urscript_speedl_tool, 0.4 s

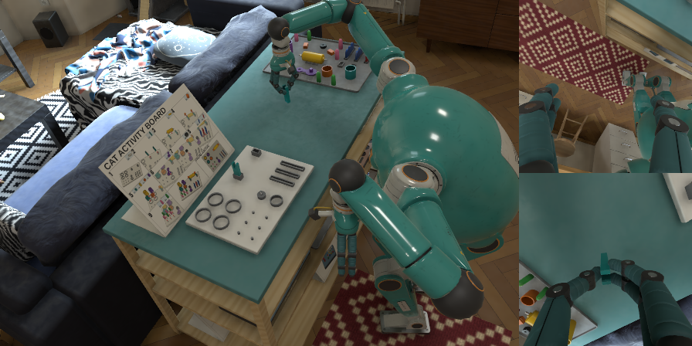R -48 978 1337, -1 100 0, -90 -1 -43, 6, tips 0 -11 145, 12 11 146, -12 12 147. L 76 916 614, 0 100 0, 14 0 99, 126, tips 0 75 145, 12 -74 147, -12 -74 147. Base. Camera 1923, -11 72 69, 99 14 0

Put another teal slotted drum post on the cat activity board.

speedl(in_tool([0.131, 0.227, 0.001, -0.03, 0.01, -0.68]), a=5) # right
rq_move(255) # right
set_thumb([0.000, 0.000, 0.000]) # right
set_index([0.000, 0.000, 0.000]) # right
set_middle([0.000, 0.000, 0.000]) # right
speedl(in_tool([0.000, 0.000, 0.000, 0.00, 0.00, 0.00]), a=5) # left
rq_move(0) # left
set_thumb([0.000, 0.000, 0.000]) # left
set_index([0.000, 0.000, 0.000]) # left
set_middle([0.000, 0.000, 0.000]) # left
set_base([0.000, 0.000, 0.000])
